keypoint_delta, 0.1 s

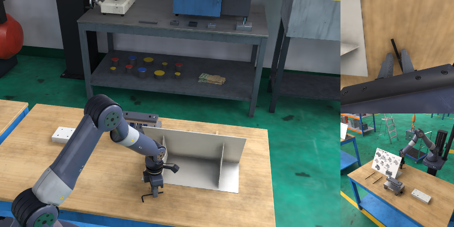R -43 1137 1091, 0 100 0, 26 0 -97, 20. Base. Camera 1969, 1 56 83, 100 -2 0

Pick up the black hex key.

R500501499505501481495501519 B500500500
